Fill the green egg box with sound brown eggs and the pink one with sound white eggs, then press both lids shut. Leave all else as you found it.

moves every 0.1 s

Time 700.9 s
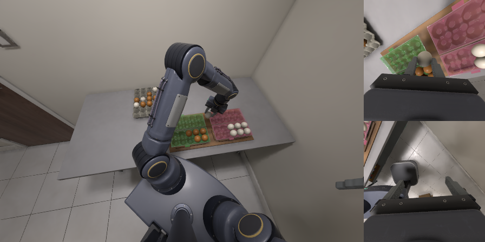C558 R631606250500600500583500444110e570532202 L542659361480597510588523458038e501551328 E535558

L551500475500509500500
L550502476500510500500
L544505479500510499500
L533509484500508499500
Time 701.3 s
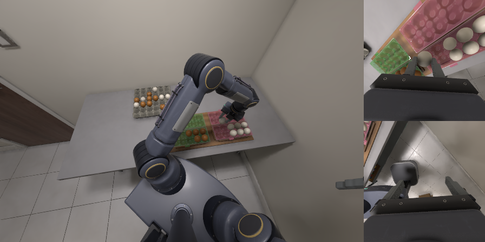C558 R630606250500600500583500444110e570532202 L563661351481597512581523446038e514557325 E535558

L520511490
L508508496
L502502499
hold
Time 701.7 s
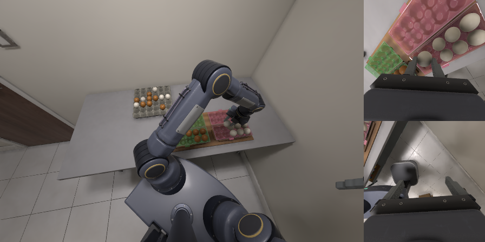C558 R630606250500600500583500444110e570532202 L569664349482597513580523444038e519560324 E535558

hold
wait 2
L497499500
hold
hold
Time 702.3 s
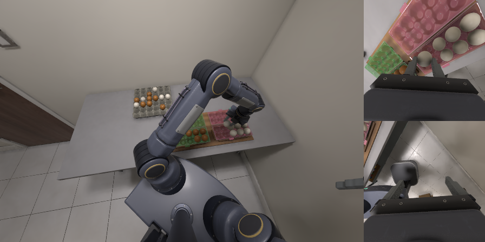C558 R630606250500600500583500444110e570532202 L569664349482597513580522444038e518560324 E535558

hold
L498507500500501500500
L498515500
L498525500
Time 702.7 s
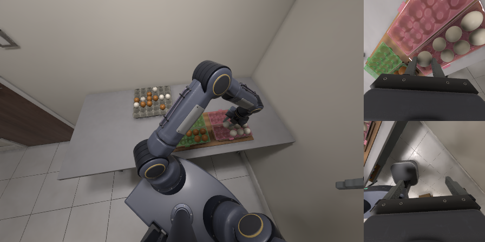C558 R630606250500600500583500444110e570532202 L568667349482597513579522443038e519562324 E535558

L499529500
L499528500500501500500
L499520501500501500506
L498510500
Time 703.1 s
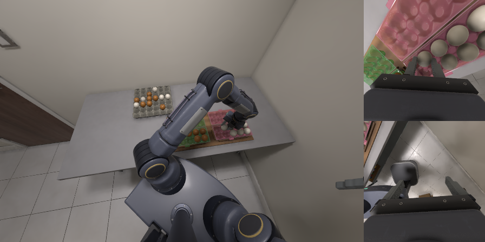C558 R630606250500600500583500444110e570532202 L568678349481597513578523442038e523567326 E535558

hold
hold
L499499500
hold
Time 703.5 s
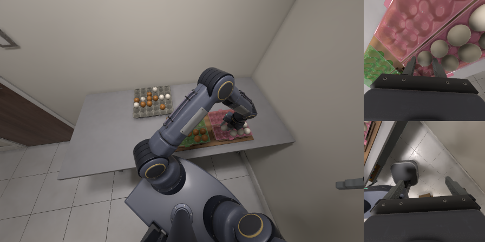C558 R630606250500600500583500444110e570532202 L568679349482597513579523442043e524568326 E535558

hold
hold
L498490500
L496479501
L485469505500498500500
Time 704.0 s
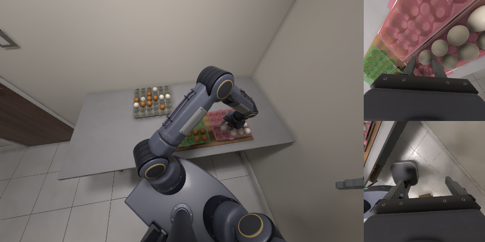C558 R630606250500600500583500444110e570532202 L568675349482597513579523442043e522566325 E535558

L471468511500495500500
L457477517500491500500e466477509
L450489520500488500500
L446497521500489500500
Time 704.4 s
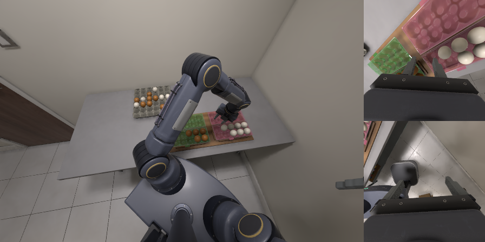C558 R630606250500600500583500444110e570532202 L553666355480597511585523452043e510556328 E535558

L444499522500490500500
L444499522500491500500
L443499523500491500500
L444499522500491500500
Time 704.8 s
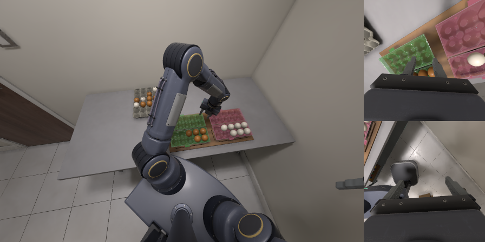C558 R631606250500600500583500444110e570532202 L530665364479598508590522464043e496551331 E535558

L444500522500491500500
L445500521500492501500
L445499521500492501500
L443499523500491500500
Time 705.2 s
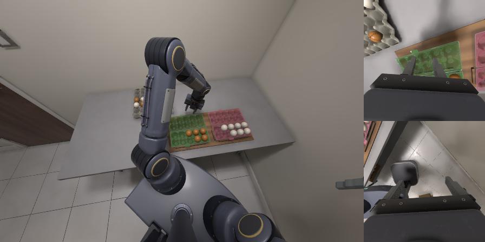C558 R631606250500600500583500444110e571532202 L507666373478597506594523475043e484549333 E535558

L445499522500491500500
L443500523500491500500
L445500522500492500500
L445499522501492500500
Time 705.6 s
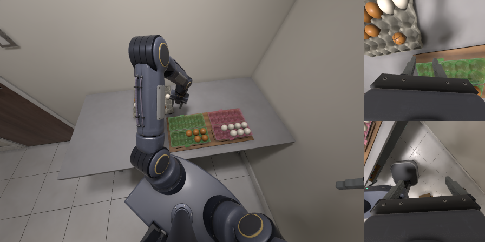C558 R631606250500600500583500444110e571532202 L484666383478598503597522487043e473549335 E535558

L445499521501491500500
L445499521500491500500
L443499522500491501500
L445499522500492501500e477511509
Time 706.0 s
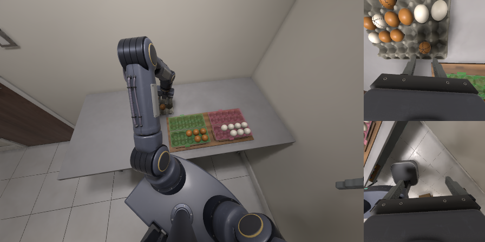C558 R631606250500600500583500444110e571532201 L461666391478597500597522500043e464552338 E535558

L445500522501491500500
L447504520501490500500
L453508518500490500500
L466512513500493500500
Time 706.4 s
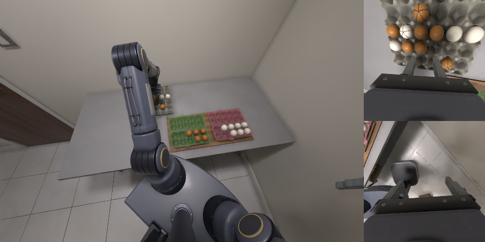C558 R631606250500600500583500444110e571532202 L439667400478597497597522513043e455559343 E535558

L481515507500496500500
L493510502
L498504500
hold
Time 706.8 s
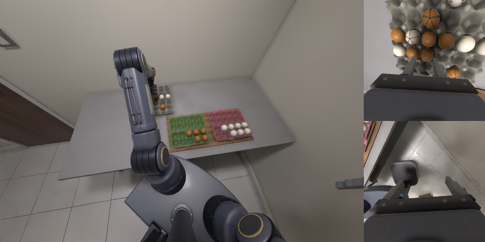C558 R631606250500600500583500444110e571532201 L434672402478597496596522517043e454563346 E535558

L500499499
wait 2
L501499499
L502498499
hold
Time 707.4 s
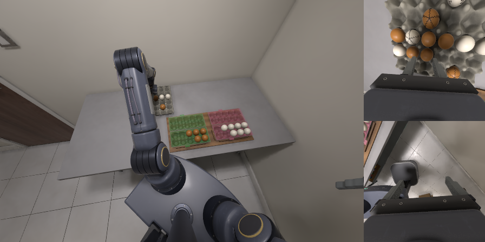C558 R631606250500600500583500444110e571532201 L434672402478597496596522516043e454563345 E535558

hold
hold
L499507499
L499515499501500500500
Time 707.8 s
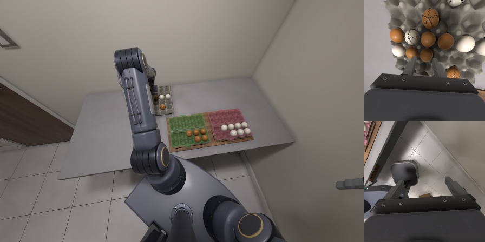C558 R631606250500600500583500444110e571532202 L434673402478597496596522516043e454563346 E535558

L499519498
L499518498
L499513498
L499507499
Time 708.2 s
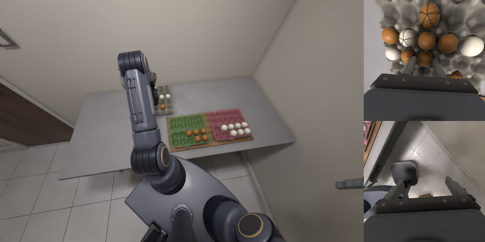C558 R631606250500600500583500444110e571532201 L434680401478597497596522517043e454567348 E535558

hold
hold
L500499500500500500497
hold
hold
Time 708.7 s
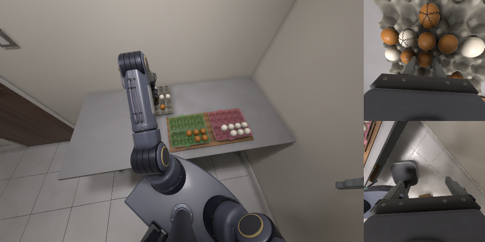C558 R631606250500600500583500444110e571532201 L434681402478597496596522517040e454568349 E535558

L500499499500500500497
hold
L500499499500500500497
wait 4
L499497499
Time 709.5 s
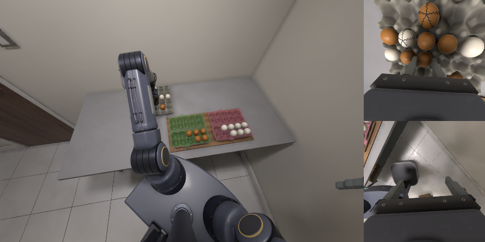C558 R631606250500600500583500444110e571532201 L434681402478597496596522517038e454568349 E535558

L499493499
L500486499
L501477498
L502462497500502500500
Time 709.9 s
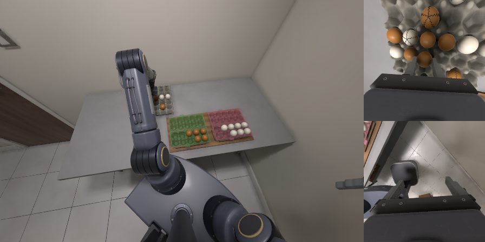C558 R631606250500600500583500444110e571532201 L434674401478597496596522516038e454565347 E535558

L505452494500504500500
L515457484500507500500
L526469473500510500500
L534485465500512500500
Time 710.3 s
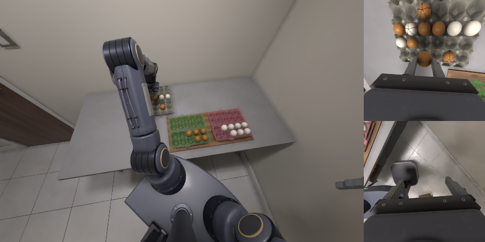C558 R631606250500600500583500444110e571532202 L442658394478597499597522505038e455552336 E535558

L538495461500513500500
L540500458500512500500
L540500458500511500500
L541500457499511500500
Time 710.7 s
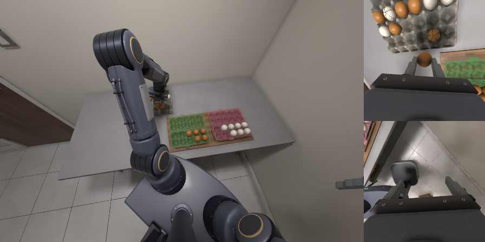C558 R631606250500600500583500444110e571532202 L458658378478597504597523488038e458543326 E535558

L541501458499511500500
L542501458500511500500
L540501458500510500500
L540501458500510500500
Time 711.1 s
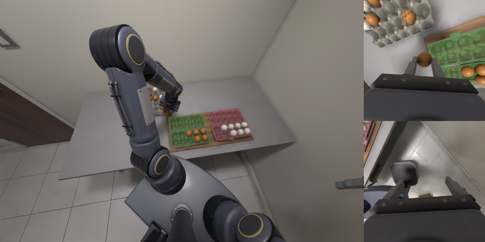C558 R631606250500600500583500444110e571532202 L476659361478597507594523474038e462539320 E535558

L540501459499510500500e508496493
L541500458499511499500e510497495
L540500458499511499500e514497496
L541501457500511500500e520498497
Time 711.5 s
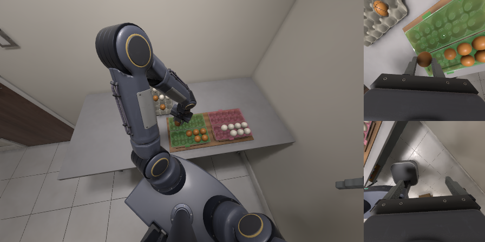C558 R631606250500600500583500444110e571532202 L493659344479597510588523459038e467537317 E535558

L540502457500511500500e524500498
L537503462500511500500
L534505465499511499500
L525509474499509499500
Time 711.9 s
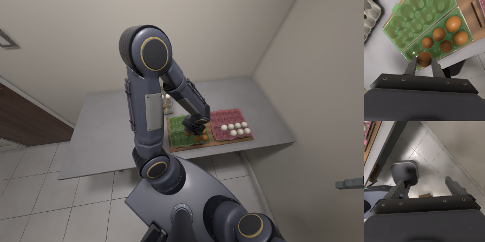C558 R631606250500600500583500444110e571532202 L508661329481597513581523446038e477537317 E535558

L515512483
L506508492500502500500
L502503497
hold
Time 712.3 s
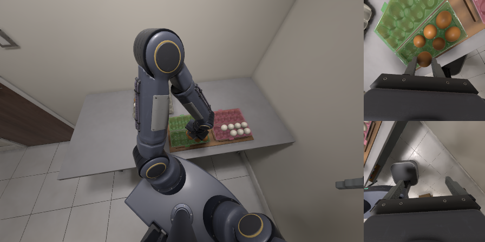C558 R631606250500600500583500444110e571532202 L511664326481597514579523443038e484538317 E535558

hold
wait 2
L498500500
hold
hold
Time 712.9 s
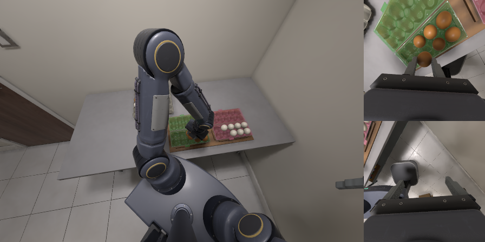C558 R631606250500600500583500444110e571532202 L511664326482597514579523443038e484539318 E535558

hold
L499506500
L498515500
L498525500
L499529500
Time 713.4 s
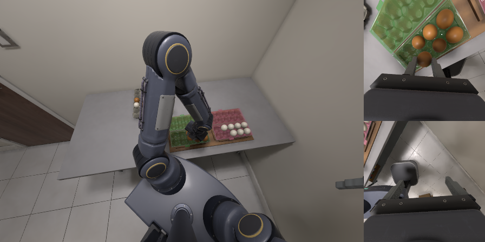C558 R631606250500600500583500444110e571532202 L511670327481597514579523443038e490541320 E535558

L499527500499500500500
L499520500499501499506
L499510500
hold
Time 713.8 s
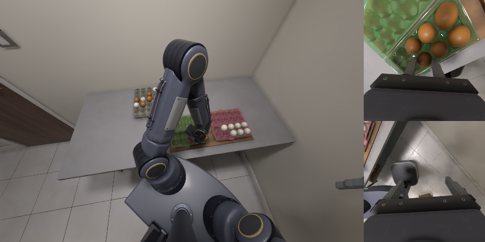C558 R631606250500600500583500444110e570532202 L511679327482598513579522443038e499547323 E535558

hold
hold
hold
L499491499
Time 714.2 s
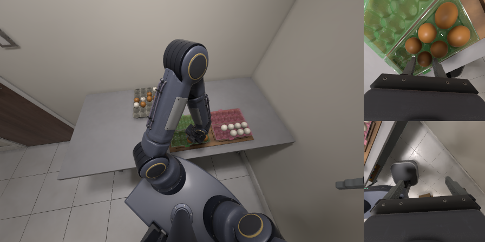C558 R631606250500600500583500444110e571532202 L511679327482598513579522443044e499546323 E535558

L497480501500499500500
L488470509500497500500
L477468518500494500500
L467478526500490500500
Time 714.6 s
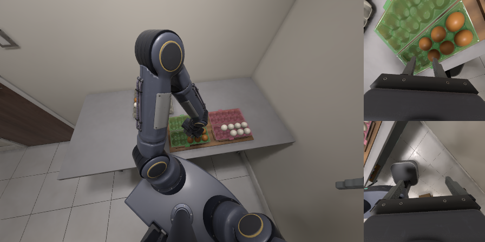C558 R631606250500600500583500444110e571532202 L505667332482598512582522447044e484540321 E535558

L462489531500487500500
L458497534500487501500
L455499537501488501500
L454500537501489500500
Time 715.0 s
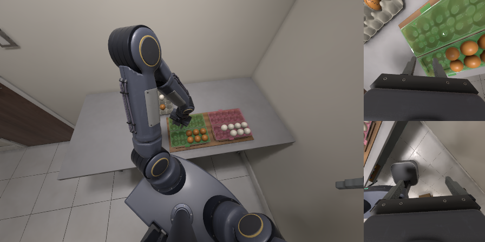C558 R631606250500600500583500444110e571532202 L488666346479597508590522463044e471539321 E535558

L455499537501490500500
L454499537500490501500
L455499537500490501500
L454499538500489500500
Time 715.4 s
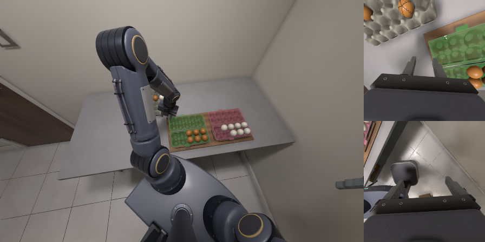C558 R631606250500600500583500444110e571532202 L469666362478597505595522477044e462541323 E535558

L454499537501489500500
L455500536501490500500
L455500537501490500500
L455499537500490500500
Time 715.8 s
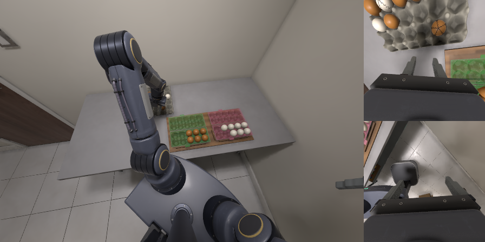C558 R631606250500600500583500444110e571532202 L450666377478598502597522491044e457545328 E535558

L455499537500489501500
L455499536501489501500
L455500537501489501500
L458503534501489500500e485525520
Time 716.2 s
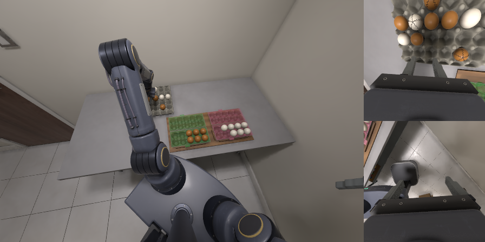C558 R631606250500600500583500444110e571532202 L431666392477597498597523506044e452553336 E535558

L464508530501489500500e486527521
L474513521501492500500
L486515512500495500500
L494510504
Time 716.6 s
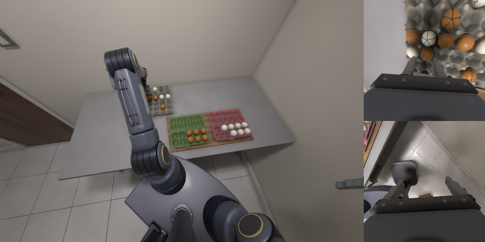C558 R631606250500600500583500444110e571532201 L422672400478597495596522517044e447563343 E535558

hold
hold
hold
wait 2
L501499498
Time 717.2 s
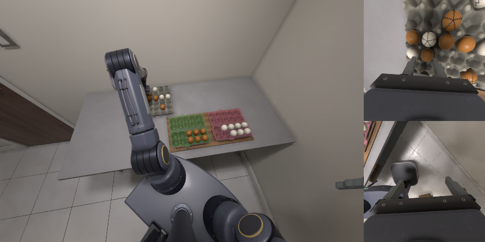C558 R631606250500600500583500444110e571532201 L422672400478597496596523517044e447563344 E535558

hold
hold
hold
L500506499
